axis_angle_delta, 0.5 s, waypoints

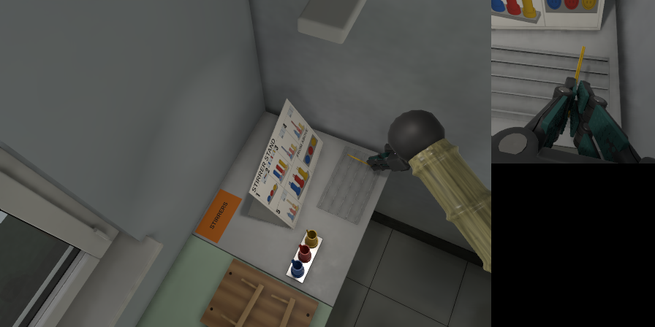R 588 -706 90, 64 8 -76, -8 -98 -17, 5. Base. Camera 528 32 1467, 33 -34 -88, -86 -49 -13

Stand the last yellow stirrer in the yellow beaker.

position: 0.5 8.1 5.7; rotation: 0.63 0.07 -0.77 40.6; gripper: 0.0
base: 0.0 0.0 0.0
